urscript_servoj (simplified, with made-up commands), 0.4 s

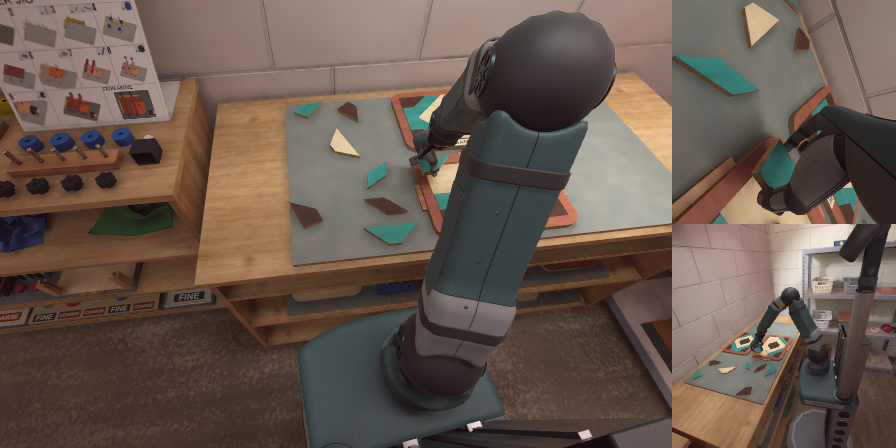R joints 24 23 117 8 -35, 530 -216 86, -14 -31 -94, 98 6 -16, 33, tips 14 16 124, 15 81 125, 6 45 63. Torso joints 620. Base. Head -13 57. Camera 8 158 712, 53 -12 -84, -22 -98 0
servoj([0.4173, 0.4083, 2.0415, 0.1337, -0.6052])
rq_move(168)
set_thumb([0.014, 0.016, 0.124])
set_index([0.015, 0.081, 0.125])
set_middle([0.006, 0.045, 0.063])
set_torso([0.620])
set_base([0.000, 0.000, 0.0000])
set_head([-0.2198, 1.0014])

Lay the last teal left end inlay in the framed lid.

servoj([0.5013, 0.4495, 2.0615, 0.1107, -0.5789])
rq_move(208)
set_thumb([0.015, 0.024, 0.123])
set_index([0.016, 0.072, 0.124])
set_middle([0.006, 0.045, 0.062])
set_base([0.000, 0.000, -0.0001])
